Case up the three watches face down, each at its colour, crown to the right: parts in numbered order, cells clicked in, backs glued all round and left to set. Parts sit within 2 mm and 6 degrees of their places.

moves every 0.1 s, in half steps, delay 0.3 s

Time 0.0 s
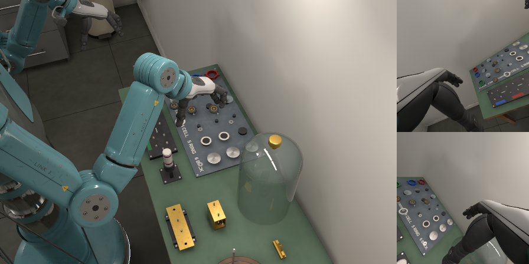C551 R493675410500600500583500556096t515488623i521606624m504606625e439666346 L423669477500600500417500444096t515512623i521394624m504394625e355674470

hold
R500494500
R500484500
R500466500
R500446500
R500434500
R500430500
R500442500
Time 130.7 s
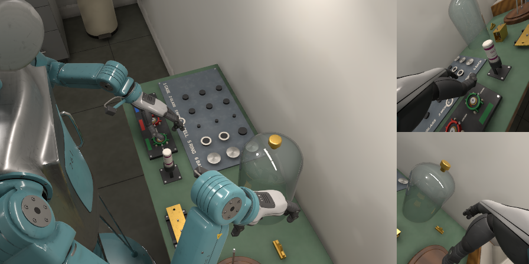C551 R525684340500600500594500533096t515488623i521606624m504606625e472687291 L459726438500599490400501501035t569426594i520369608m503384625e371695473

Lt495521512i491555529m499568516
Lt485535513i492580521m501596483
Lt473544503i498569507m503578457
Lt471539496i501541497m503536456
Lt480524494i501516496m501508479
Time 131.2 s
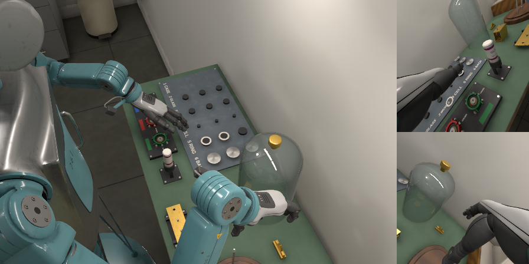C551 R525684340500600500594500533096t515488623i521606624m504606625e472687291 L459726438500599490400501501009t556404582i520382618m503379622e371695473

Lt490512496i500506498m500502493
Lt496502497i500502500m500500495
Lt497503498i500502499
Lt498502499i500501500
hold
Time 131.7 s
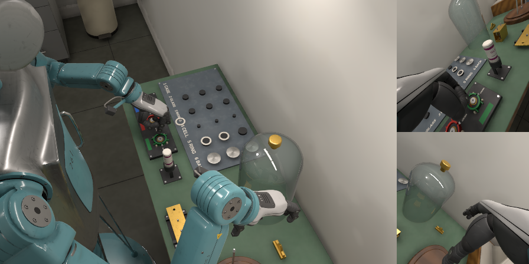C551 R525684340500600500594500533096t515488623i521606624m504606625e472687291 L459726438500599490400501501000t524453583i517451625m506457578e371695473

Lt499500499
hold
hold
L500510500
L502520499
L499524498
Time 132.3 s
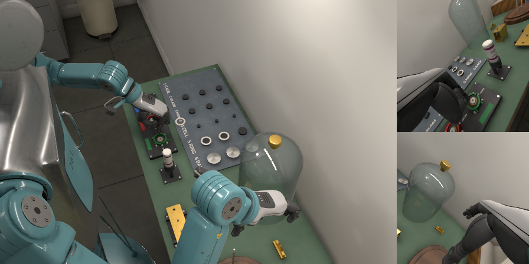C551 R525684340500600500594500533096t515488623i521606624m504606625e472687291 L459726438500599490400501501000t521456580i517453624m506456574e371695473

L500524500501500502500
L500520500
L500516500
L500514500
L497516500
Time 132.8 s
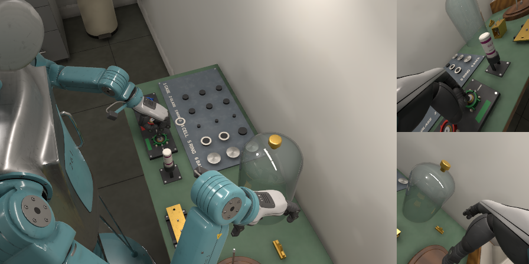C551 R525684340500600500594500533096t515488623i521606624m504606625e472687291 L459731438500600490400500501000t521456580i517453624m506456574e370696472

L497514500
L497512500
L497500500i499496501
L494486502
L491480523i499496501
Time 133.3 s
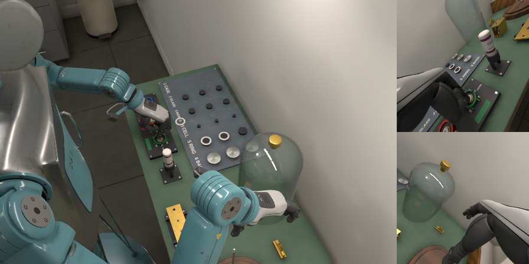C551 R525684340500600500594500533096t515488623i521606624m504606625e472687291 L460732438501600490400501501000t521456580i518455624m506456574e369696471

L483480548i500497501
L474488571i500498501
L468498584
L474506569
L485512544
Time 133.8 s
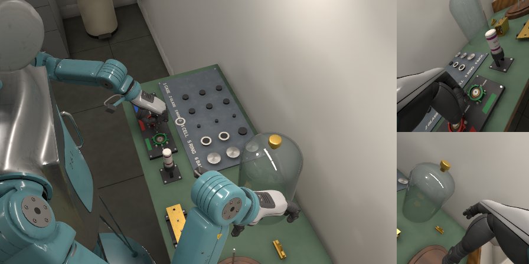C551 R525684340500600500594500533096t515488623i521606624m504606625e472687291 L457728445500600490400500501000t521456580i518453624m506456574e367692476

L494518521
L498520507
L500518500
L499516498
L497516500
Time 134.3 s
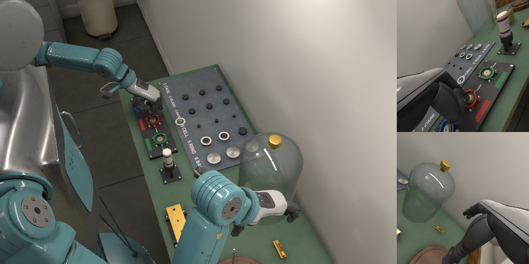C551 R525684340500600500594500533096t515488623i521606624m504606625e472687291 L452731458500600490400500501000t521456580i517452625m506456574e359681484

L496512498
L494500499i499497501e497502497
L494486502i499496501e497494503
L491480523e490474516
L486480548i500499500e482454528
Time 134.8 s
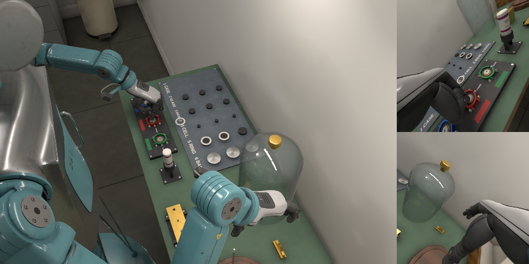C551 R525684340500600500594500533096t515488623i521606624m504606625e472687291 L453732458501600490400501501000t521456580i518454624m506456574e358681483

L476490574
L472498585i500498501
L478506570i500498501
L487512544
L494518521
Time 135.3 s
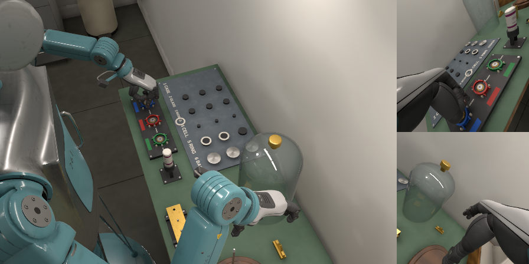C551 R525684340500600500594500533096t515488623i521606624m504606625e472687291 L448728470500600490400500501000t521456580i518454624m506456574e355672488

L498520507
L500518500
L499516498
L497516500i499498501
L496512498
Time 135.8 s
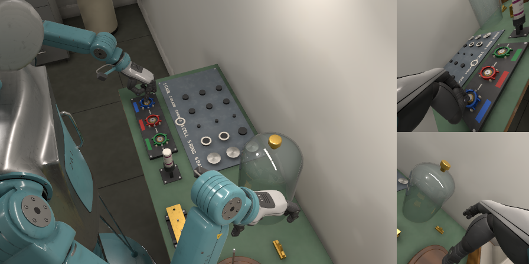C551 R525684340500600500594500533096t515488623i521606624m504606625e472687291 L446731478500600490400500501000t521456580i518453624m506456574e352665491

L494502499i499496501
L496490498
L502476490506500501500
L507464481510502500500
L509468477513502500500i500498501
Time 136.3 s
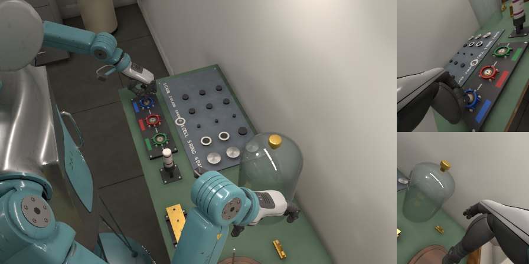C551 R525684340500600500594500533096t515488623i521606624m504606625e472687291 L446731478500600490400500501000t521456580i517454624m506456574e352665491

L510478481513500500500
L507490489
L502496496
hold
hold
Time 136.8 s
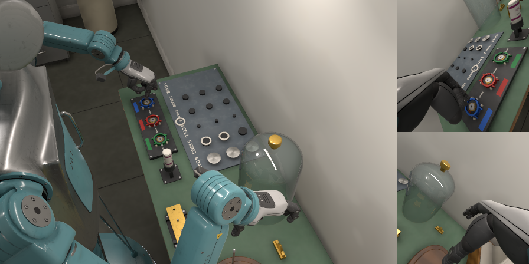C551 R525684340500600500594500533096t515488623i521606624m504606625e472687291 L448724474500600499400500502000t521456580i518453624m506456574e353666491

hold
Lt500500502i499497501
Lt500501515i498483504
Lt497517537i497468504
Lt495545541i498451499
Lt495554526i500462497
hold
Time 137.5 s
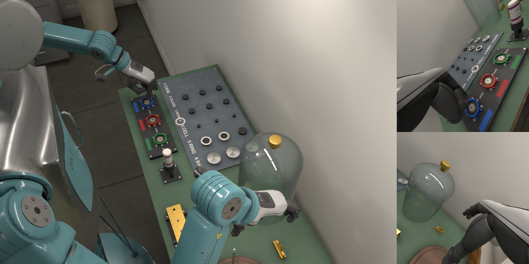C551 R525684340500600500594500533096t515488623i521606624m504606625e472687291 L448724474500600500400500502000t521456589i516442627m506456574e353667491

Lt499517498i500489497
Lt500506498i500494498
hold
hold
Lt500501500
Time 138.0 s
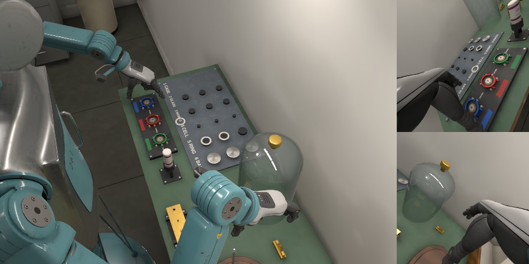C551 R525684340500600500594500533096t515488623i521606624m504606625e472687291 L448724474500600500400500502069t515510624i515397625m506456574e353667491

hold
L505502496500502500500t500489502i500505502
L514502491500506500500t500484501i500510501
L523504486500512500500t500488501i500512501
L528504484500516500500t500492498i500512496
L530504483500518500500t500491492i500511489
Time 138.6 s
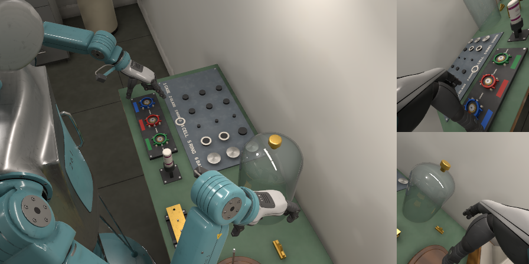C551 R525684340500600500594500533096t515488623i521606624m504606625e472687291 L448724474500600500400500502069t515510624i515396624m506456574e354667491

L532504482500518500500t501487483i501512483
L532504482500516500500i501510486
L530504480500516500500t500491490i501509493
L530504480500518500500t499497496i500503498
L532504482500518500500t500497499i500503500
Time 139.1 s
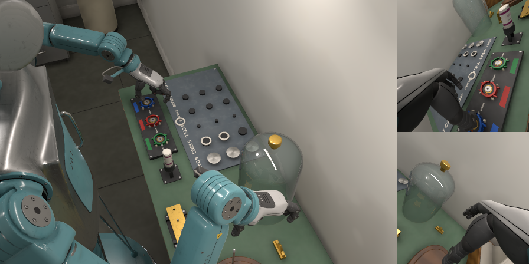C551 R525684340500600500594500533096t515488623i521606624m504606625e472687291 L455725469500600500401500516037t516489617i516419615m506456574e362671492

L532504482500518500500t500499499
L529504481500516500500t500494498i501506498m500500498
L529504481499516498500t500497500i500501500m500501500
L530504483499518498500t501496499i501505498m500500499
L532504482500518500500t501501501i500498501m500500501
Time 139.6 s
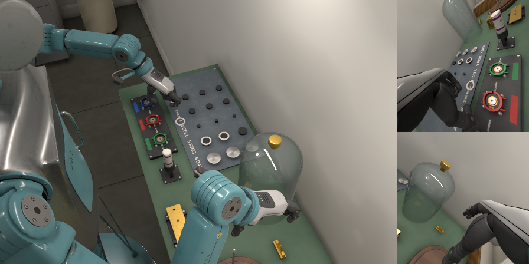C551 R525684340500600500594500533096t515488623i521606624m504606625e472687291 L464727464500600500405500532025t516481607i516427608m506456574e372677491

L532506482500516500500
L527514483500514500500
L523526486500510500500
L516536492500506500500
L507536496
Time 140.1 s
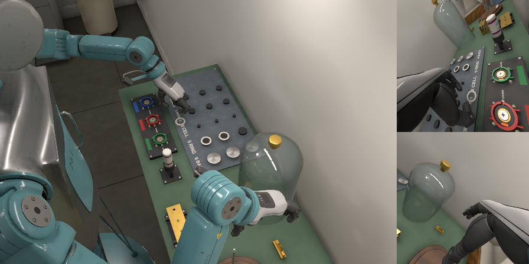C551 R525684340500600500594500533096t515488623i521606624m504606625e472687291 L472728459500600500412500547021t517478606i517429607m506456574e382681489

L500528500
hold
L500504500
hold
hold
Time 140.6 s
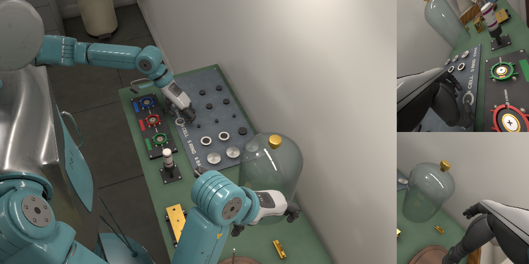C551 R525684340500600500594500533096t515488623i521606624m504606625e472687291 L475736457500600500414500551022t517479607i517428608m506456574e386685485

hold
L500506500
L500512500
L500516500
L500516500
L500510500
hold
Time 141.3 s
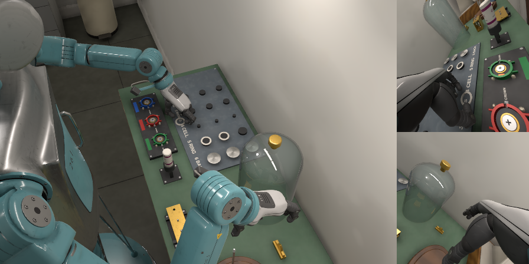C551 R525684340500600500594500533096t515488623i521606624m504606625e472687291 L475738457500600500414500551022t517479607i517428608m506456574e386686485

hold
Lt500495500i500505500
hold
Li500505500
Lt500502500i500501500
L500502500t500500499i501502499m500500499
